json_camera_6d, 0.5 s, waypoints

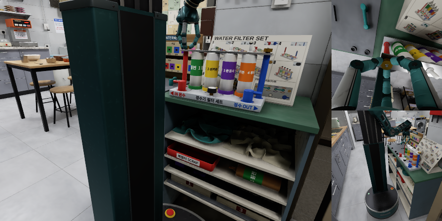R 92 -288 808, -2 94 34, 65 27 -71, 21, tips 0 -19 152, 16 9 151, -16 9 152. Base. Camera 983, 2 -94 -35
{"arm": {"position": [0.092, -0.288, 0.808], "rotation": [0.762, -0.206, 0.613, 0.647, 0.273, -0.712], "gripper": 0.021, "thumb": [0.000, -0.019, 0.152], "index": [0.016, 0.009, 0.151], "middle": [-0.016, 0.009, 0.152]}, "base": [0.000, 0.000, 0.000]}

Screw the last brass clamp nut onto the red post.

{"arm": {"position": [0.092, -0.290, 0.807], "rotation": [0.788, -0.202, 0.581, 0.615, 0.283, -0.736], "gripper": 0.027, "thumb": [0.000, -0.022, 0.152], "index": [0.019, 0.011, 0.152], "middle": [-0.020, 0.011, 0.152]}, "base": [0.000, 0.000, 0.000]}
